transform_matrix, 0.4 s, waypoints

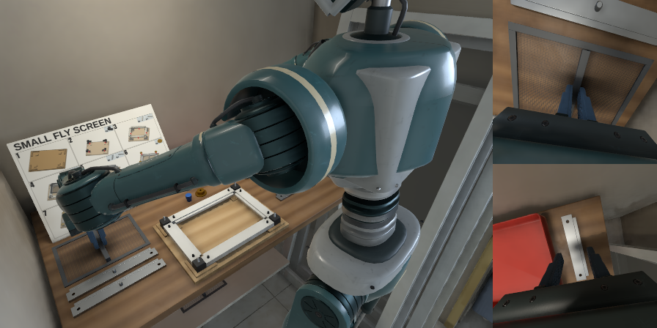R 644 -280 892, 26 -3 -97, -13 -99 0, 45. L 537 396 837, 0 1 -100, 12 99 1, 11. Base. Camera -208 524 1479, 61 -58 -54, -71 -71 -4
right matrix: 0.957 -0.133 0.259 0.644 -0.129 -0.991 -0.032 -0.280 0.261 -0.003 -0.965 0.892; gripper: 0.045
left matrix: -0.993 0.121 0.001 0.537 0.121 0.993 0.005 0.396 0.000 0.005 -1.000 0.837; gripper: 0.011
base: 0.000 0.000 0.000

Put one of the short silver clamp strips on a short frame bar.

left matrix: -0.993 0.121 0.001 0.530 0.121 0.993 0.005 0.385 0.000 0.005 -1.000 0.898; gripper: 0.000
